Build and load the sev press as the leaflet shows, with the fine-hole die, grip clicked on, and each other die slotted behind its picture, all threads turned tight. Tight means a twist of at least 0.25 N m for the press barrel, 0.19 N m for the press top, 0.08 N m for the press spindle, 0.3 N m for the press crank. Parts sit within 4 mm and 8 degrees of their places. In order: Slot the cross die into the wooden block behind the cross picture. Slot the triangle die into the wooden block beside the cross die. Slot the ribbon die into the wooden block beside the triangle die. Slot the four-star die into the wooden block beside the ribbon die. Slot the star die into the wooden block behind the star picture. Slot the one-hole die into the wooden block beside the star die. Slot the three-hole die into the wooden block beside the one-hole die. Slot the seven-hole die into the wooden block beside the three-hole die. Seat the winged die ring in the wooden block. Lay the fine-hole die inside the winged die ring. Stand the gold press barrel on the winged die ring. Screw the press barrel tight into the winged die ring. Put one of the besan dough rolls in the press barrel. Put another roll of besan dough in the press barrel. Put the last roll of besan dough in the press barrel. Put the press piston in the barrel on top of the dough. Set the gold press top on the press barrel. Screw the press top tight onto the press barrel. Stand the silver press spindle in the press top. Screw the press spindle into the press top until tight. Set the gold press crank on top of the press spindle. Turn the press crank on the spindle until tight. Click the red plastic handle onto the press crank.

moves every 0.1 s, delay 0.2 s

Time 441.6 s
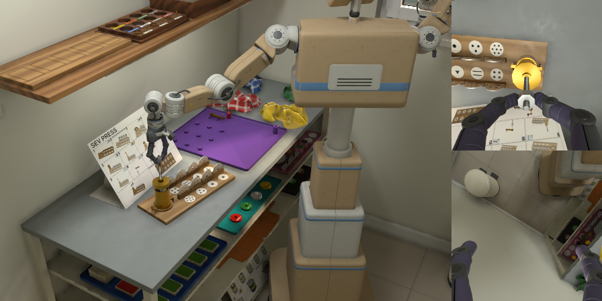C532 R718720796500600500400500502126t500426646i500574647e731624747 L437764649500600500422500437015t500516645i500484646e495706679

L502498499500520500500
L502498499500507500500
hold
hold
Lt500488495i500519492
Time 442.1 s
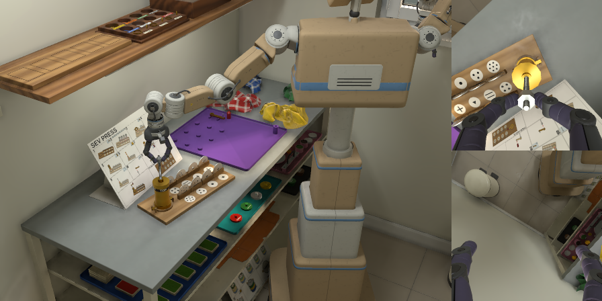C532 R718720796500600500400500502126t500426646i500574647e731623747 L437764649500600500409500458017t500517646i500483646e495706679

Lt500499500i500501500
Lt500502500i500498500
L501498500t500504500i500496500
Lt500505500i500494500
Lt500506500
Lt500503500
hold
L501498499500492500500
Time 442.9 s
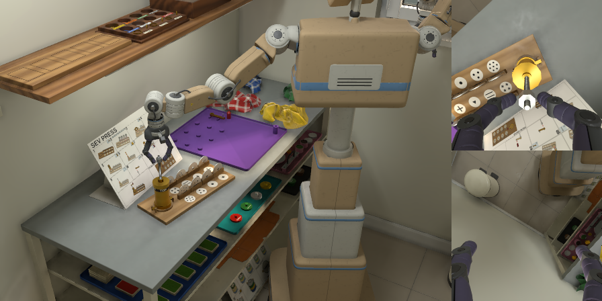C532 R718720796500600500400500502126t500426646i500574647e731623747 L437764650500600500409500458030t500524646i500477647e495706679

L501498499500476500500
L501499499500461500500
L502499500500451500500
L502498500500446500500
L501498500500444500500
